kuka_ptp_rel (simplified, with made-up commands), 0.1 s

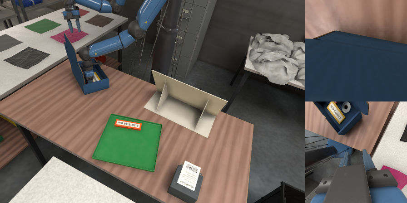R joints 14 11 100 21 -115 -67, 479 -243 228, -1 34 -94, 88 -45 -17, 40. L joints -16 22 49 0 -69 17, 523 89 23, 2 0 -100, 1 -100 0, 49. Torso joints 826. Base. Camera 760 1061 863, -45 -55 -70, -84 52 12

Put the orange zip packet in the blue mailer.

R: PTP_REL {A1 0.01, A2 0.05, A3 -0.10, A4 0.00, A5 0.02, A6 -0.02}
L: PTP_REL {A1 0.23, A2 -1.39, A3 6.39, A4 0.01, A5 -5.02, A6 -0.26}
L: GRIP(60.0)
